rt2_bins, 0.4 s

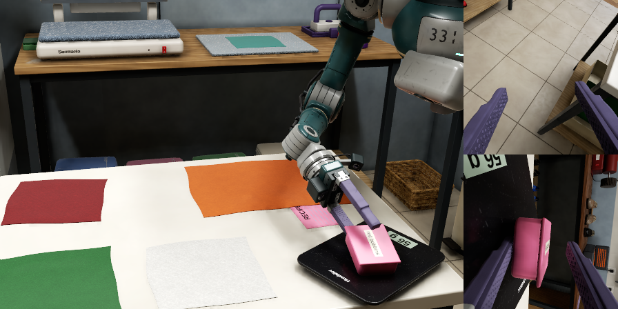R 388 -38 63, 47 79 -39, 32 26 91, 61. L 311 336 98, 70 -33 -63, -18 -94 30, 80. Camera 1247 196 578, -79 -46 -40, -51 86 2

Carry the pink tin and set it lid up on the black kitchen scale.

0 124 125 128 128 128 128 61 128 128 128 128 128 128 0
